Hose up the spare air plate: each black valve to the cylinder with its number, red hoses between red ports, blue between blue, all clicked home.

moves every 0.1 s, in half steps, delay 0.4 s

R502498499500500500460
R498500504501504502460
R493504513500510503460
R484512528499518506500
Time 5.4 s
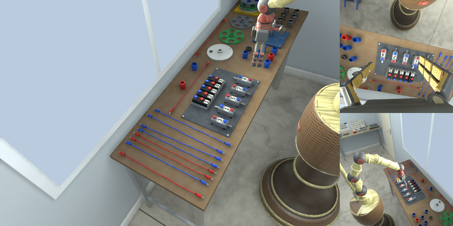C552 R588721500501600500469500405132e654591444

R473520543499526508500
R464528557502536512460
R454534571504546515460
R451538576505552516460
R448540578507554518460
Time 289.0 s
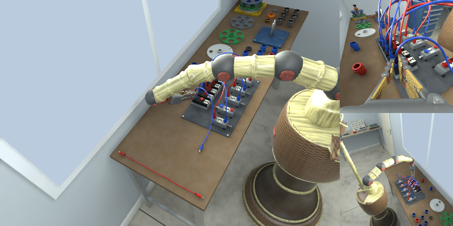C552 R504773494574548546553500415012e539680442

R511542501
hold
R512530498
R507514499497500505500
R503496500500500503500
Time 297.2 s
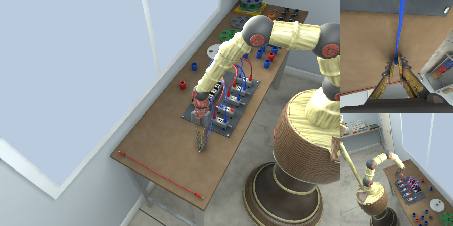C552 R510789420496584447588478458012e565641441

R514408511506492498500
R522392518510486497500
R527382524512482496500
R533376528515478496500
R532374530516478497500
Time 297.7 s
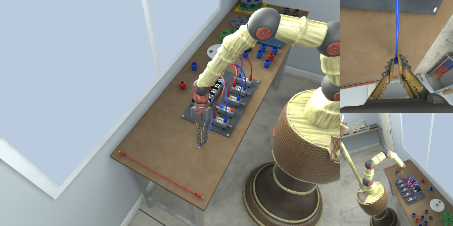C552 R510779421495585448589480459012e569634440

R535374531516478497500
R535374531517478496500
R539378533520474496500
R543382537526470497500
R548400541534464501500
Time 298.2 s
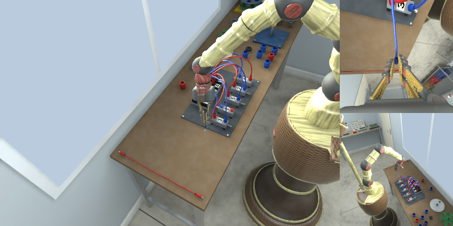C552 R517748427504591459595484472012e586613434

R552426543541460503500
R554456541547460503500
R552480543548460508500
R550502542547460511500
R552518543547462513500
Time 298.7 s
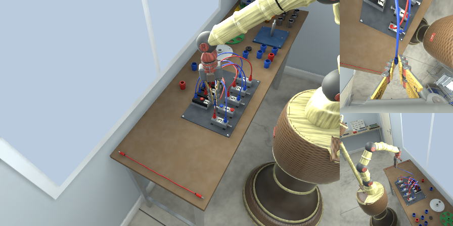C552 R528719436511598484599488494012e606597427

R551532541547464516500
R550548539545464520500
R545562536542466523500
R539574533536470522500
R534582529533474522500
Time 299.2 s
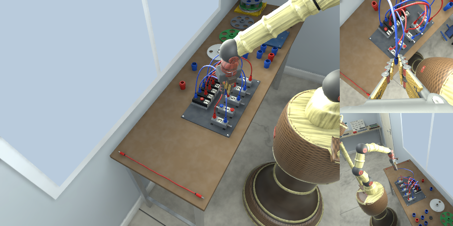C552 R542719448497595532596493528012e630592418

R530588527530476522500
R523586528526480523500
R514580530522482521500
R502572534521486519500
R490566539518490516500
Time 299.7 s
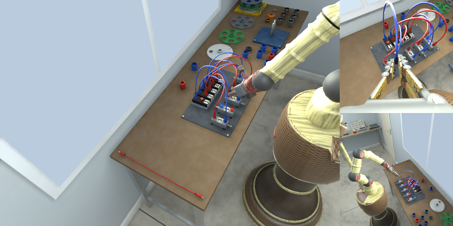C552 R551737455471578555587497549012e637600417

R483560539517494515500e437562505
R479552540514496511500e406542511
R478544536512498511500e405536513
R478534530509498508500e419532514
R486524521508500507500
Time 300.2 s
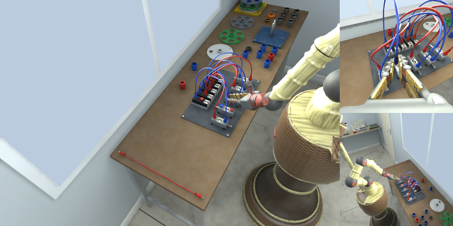C552 R552757464453561564581500559012e637623417

R493514516e458522508
R498508510503500503500e472514507
R499502506e485506504
hold
hold
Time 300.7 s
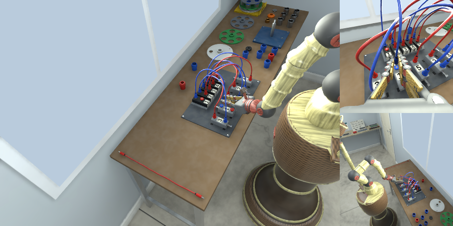C552 R546767472448551569580500560012e617632420

hold
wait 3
R503502500502500499500
R503508497503500497500e475510497
R505512496505500496500
R503512497
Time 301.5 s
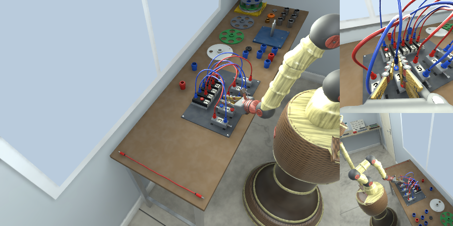C552 R546768473448550569580500560012e614634421

R503510500502500499500
R500508503
R499506506
R499508506
R503510503
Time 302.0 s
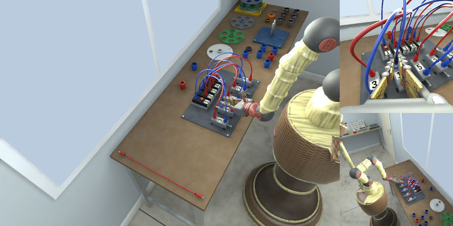C552 R546771472449550570580497560012e609636421

R503512500
R504512499499500498500
R507516499497498497500
R510524500493498495500
R514534499491500492500
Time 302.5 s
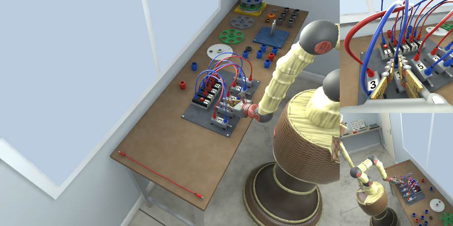C552 R545774473449549571580497560012e607638421

R516538497491500489500
R517536499491500489500
R518538501
R518536501
R514526501494500492500
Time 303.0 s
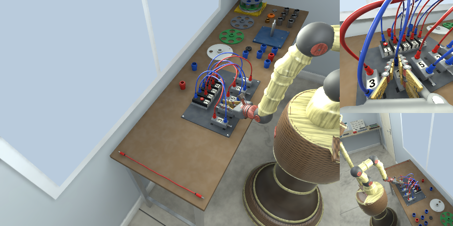C552 R545776473449550570580497560012e604640422

R511516501495500494500
R507504502497500497500
R504494502500500500500
R504492502
hold
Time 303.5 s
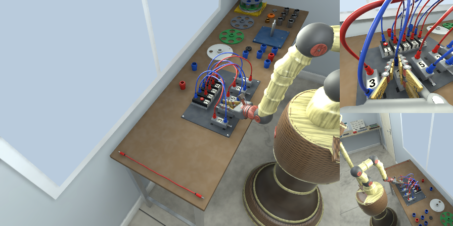C552 R545776473449549570579497561012e604641422

hold
R504496502501502502511e484502500
R504498502
R504500502
R504500502502500499500
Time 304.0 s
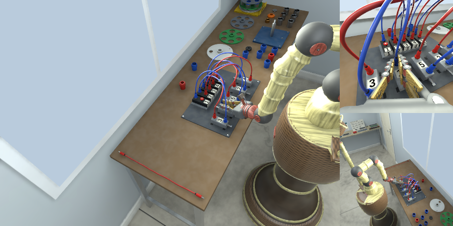C552 R545776473449550570579497561012e605640422

hold
R503496500
R505486493
R513476484
R524468473
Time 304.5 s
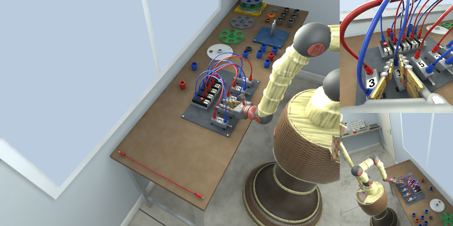C552 R546777473449549570580496560024e603640422

R533462461
R539458440496498498500
R541458420491498492500
R535466400483496483500
R524478383477494475500
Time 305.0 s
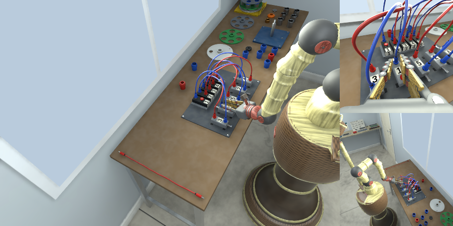C552 R549772468449549570580496560023e605636419

R515486375472494471500
R505490373469494468500
R492492373468492464500
R479492375467492462500
R464492385468494464500
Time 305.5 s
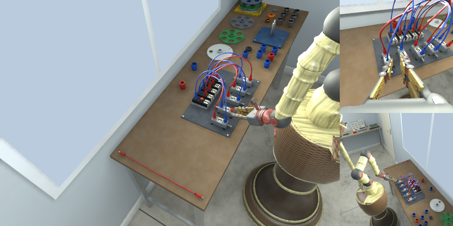C552 R557763440456567559576494564023e615616407

R456492394471494464500
R452492402472494466500
R453494410475496469500
R454494414475496469500
R450494409474496467500
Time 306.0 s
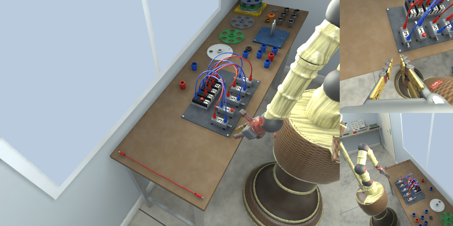C552 R552762411476589539571489570023e608604401

R442496403472496466500
R431498402473496463500
R420500405473496463500
R411504415474496465500
R408506428477498465500
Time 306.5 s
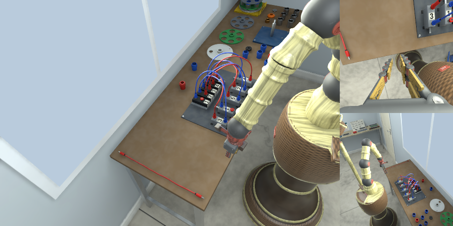C552 R537760385506599516564484576023e586604394

R406508437479498468500
R403510444480498469500
R414524454484500474500
R430540464486500480500
R460548479490500488500
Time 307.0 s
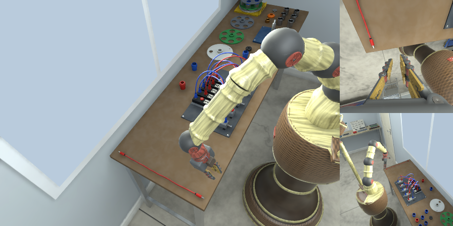C552 R513762363537593497556480580023e561625390

R484544493
R498534501
R503522503
R501510502
R501504502
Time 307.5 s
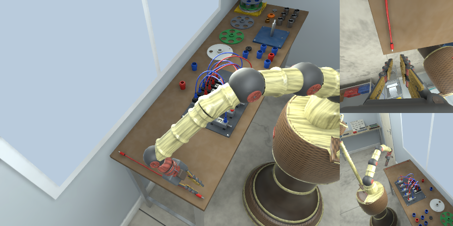C552 R498771355552584489552479583023e546649387

hold
hold
hold
hold
hold
